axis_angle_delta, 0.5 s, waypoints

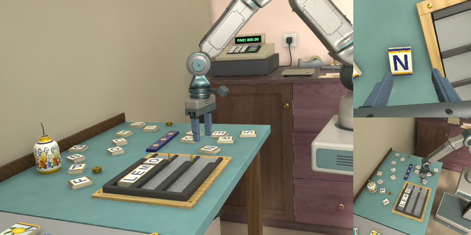R 489 265 62, 0 0 -100, 6 100 0, 60. Base. Camera -84 1309 398, 52 -82 -22, -85 -52 -8

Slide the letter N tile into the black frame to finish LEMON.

position: -1.0 -2.0 -1.6; rotation: 0.02 0.16 -0.99 1.5
base: 0.0 0.0 0.0
